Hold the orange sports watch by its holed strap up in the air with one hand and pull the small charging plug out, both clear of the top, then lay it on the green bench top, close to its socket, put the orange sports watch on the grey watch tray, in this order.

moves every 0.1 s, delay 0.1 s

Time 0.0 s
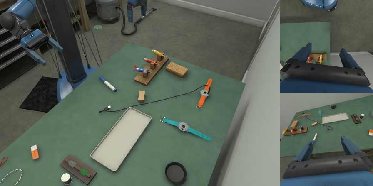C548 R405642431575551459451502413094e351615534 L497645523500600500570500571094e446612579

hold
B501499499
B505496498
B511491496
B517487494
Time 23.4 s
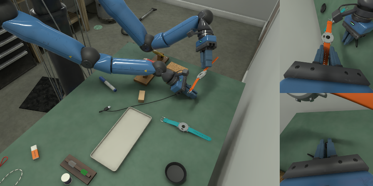C548 R569691416580556477473500404012e444643433 L575652424499559419474578557021e511662487

hold
hold
R500500500500501500520
hold
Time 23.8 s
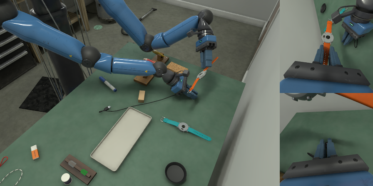C548 R569691415580556478473500404012e444643433 L575652424499559419474578557021e511662487

hold
hold
R500500501
hold
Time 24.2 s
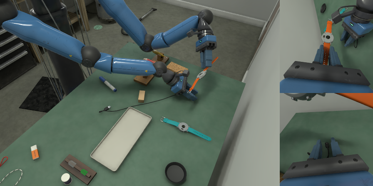C548 R569691415580556477473500404032e444643433 L575652424499559419474578557021e511662487

hold
hold
L500499500
R500496500e500496500 L500495500e500496500
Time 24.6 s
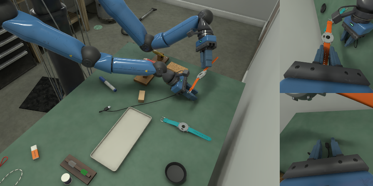C548 R569691415580556477473500404032e444643433 L575652424499559419474578557021e511662487

R500488500e500489500 L500488500e500488500
R500480500e499483500 L500480500e501481500
R499475500e498482500 L499475500e502478500
R499475500e498482500 L499476500e501479500
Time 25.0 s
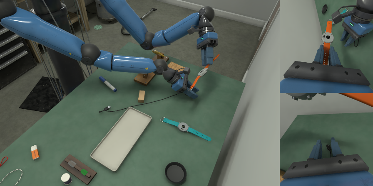C548 R570686415580556477473500404032e444638433 L575647424499559419474578557021e512657487

R499477500e499481500 L499478500e501480500
R500479500e500480500 L500479500e500479500
R500480500e500479500 L500480500e500480500
R500480501e500479500 L500480501e500480500
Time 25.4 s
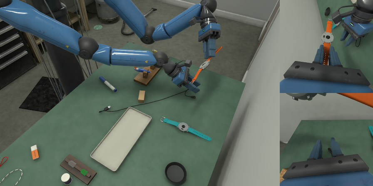C548 R569676415580556477473500404032e444630433 L575637424499559419474578557021e512648487

R499481501e500479500 L500480501e499480500
R500484500e501477500 L499484500e498481501
R500492500e502484499 L499492500e497489501
Re501494499
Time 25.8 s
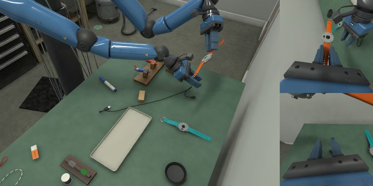C548 R569667415580556477473500404032e444619433 L575628424499559419474578557021e511638487

hold
hold
hold
hold
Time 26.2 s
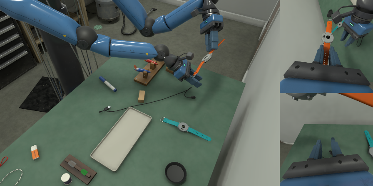C548 R569668415580556477473500404032e444619433 L575628424499559419474578557021e511638487

hold
hold
hold
hold
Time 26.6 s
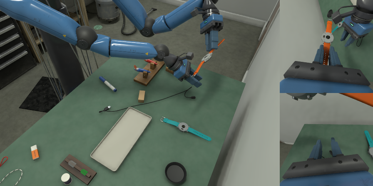C548 R569667415580556477473500404032e444619433 L575628424499559419474578557021e511638487

hold
R492499499
R483499499500501501500 L499500499
R472500498501502502500 L493503496501500502500
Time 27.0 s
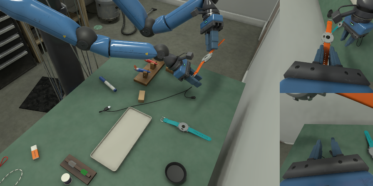C548 R568667415580556477473500404032e442621433 L575628424499559419474578557021e511638487

R462499497501502502500 L485507492502499504500
R454500496501502502500 L476512485503497507500
R451499497501503502500 L467516479504496510500
R451499496501503502500 L461520476504496512500
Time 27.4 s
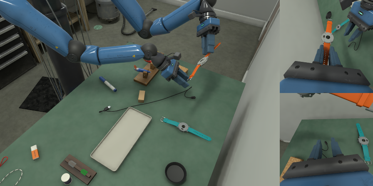C548 R552667414577559476470500405032e427638433 L569632420497561421468574559021e508641486

R451500496501503503500 L460522475505496513500
R451500496501503503500 L460521474505496513500
R451500496501503503500 L460521474505495513500
R451500496501503503500 L459522475505495513500
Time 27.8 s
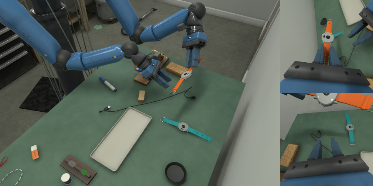C548 R530667413574562474466501406032e409650434 L552641409490566425451562561021e497646481

R451500496501503503500 L459521475505496513500
R451500496500503502500 L459521475505496513500
R451500496500504502500 L459521475505495513500
R451500496501504503500 L459521475505495513500
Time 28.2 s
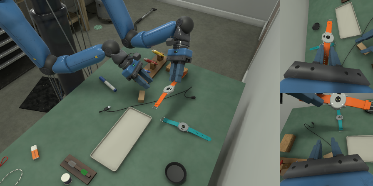C548 R509667412571565471462500407032e392656435 L534651398482569430436546561021e487650479

R452500496501503503500 L459520474504496513500
R455500497501503503500 L460521475504496513500
R459500497501503503500 L460521475505495513500
R469500497 L460520475505495513500
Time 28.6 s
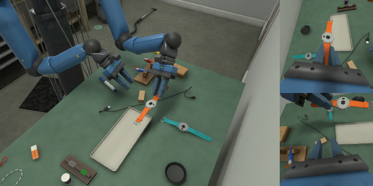C548 R487667411567568469458500409032e375659436 L515661386473570434424527559021e479652477

R480501498500501501500 L460520475505496513500
R490501499500501501500 L461522476504496512500
L465524477503496510500
L475527483502498507500
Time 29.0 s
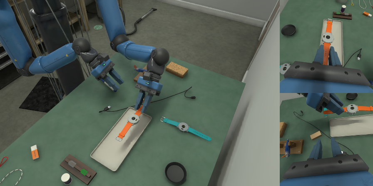C548 R477667410565569468456500410032e367659437 L497670375464569437417507555021e474653474

L484529490
L490525494
L494518496
L498509499
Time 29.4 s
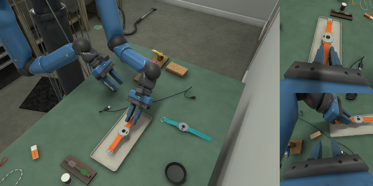C548 R477667410565569468456500410032e367659437 L489683369461568438416500554021e471654474

L499502500
L500500500
hold
hold
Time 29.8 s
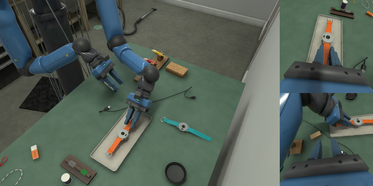C548 R477667410565569468456500410032e367659437 L488685369461568438415500553021e471654474

L500502500500499500500
L500506500
L500508501
L500508501
L500508500
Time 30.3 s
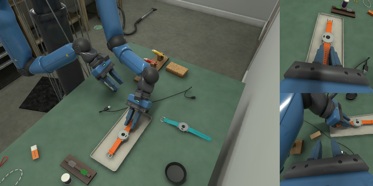C548 R477667410565569468456500410032e367659437 L488688369461568437415500553021e470654475

L500507500499499501515
hold
L500501501500500500500
L500500500
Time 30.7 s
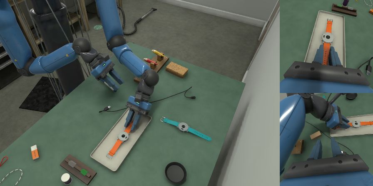C548 R477667410565569468456500410032e367659437 L488690369461567436415500552035e470654475

hold
hold
L501492501
L501483503
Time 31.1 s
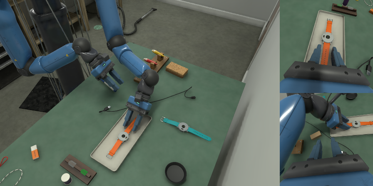C548 R477667410565569468456500410032e367659437 L488689369461567437415500552036e470654475

L500473508
L499465513
L498461518
L496463522
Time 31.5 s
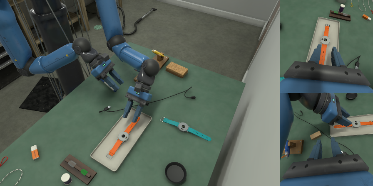C548 R477667410565569468456500410032e367659437 L488677374462567437415500552036e470655477

L496472518
L497482512
L498491506
hold
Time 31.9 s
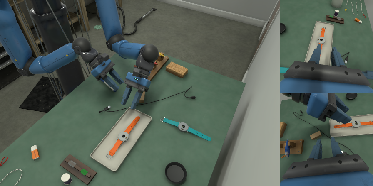C548 R477667410565569468456500410032e367659437 L487666381462567437415500552036e469656480

hold
hold
hold
hold
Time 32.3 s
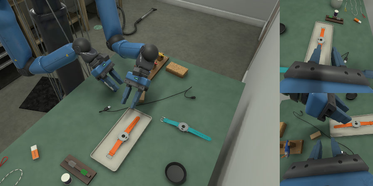C548 R477667410565569468456500410032e367659437 L487666381461567437415500552036e469656480

hold
hold
hold
hold
